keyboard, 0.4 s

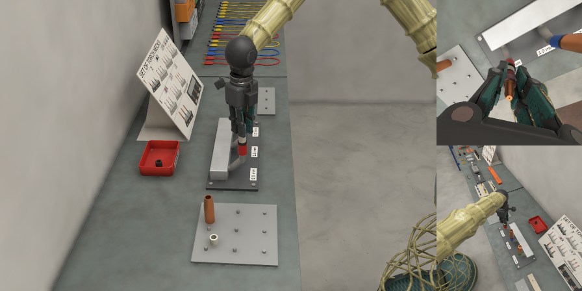R 38 692 1069, 0 100 0, 76 0 65, 17. Base. Camera 879, -3 58 82, 100 5 0

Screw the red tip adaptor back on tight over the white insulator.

> r5 e48 x17
